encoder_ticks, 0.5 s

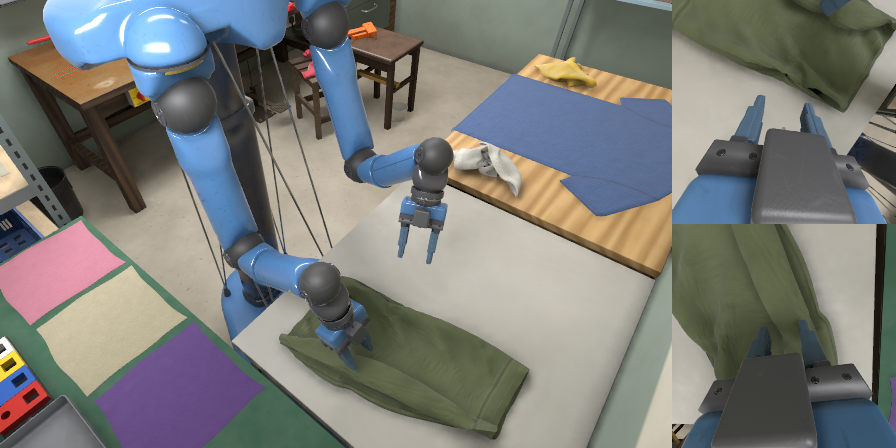R joints 11 7 117 8 -107 -1, 511 -264 206, 32 8 -95, -8 -99 -11, 42. L joints -20 20 114 23 -113 -38, 502 -28 290, 15 -44 -88, -95 -32 0, 52. Torso joints 611. Base. Camera 755 -623 1047, -43 54 -72, 80 60 -3
2168,2131,3379,2143,833,2034,42,1816,2273,3342,2313,761,1621,52,611,0,0,2048

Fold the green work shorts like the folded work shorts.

2159,2108,3350,2141,884,2039,42,1816,2273,3342,2313,761,1621,52,611,0,0,2048
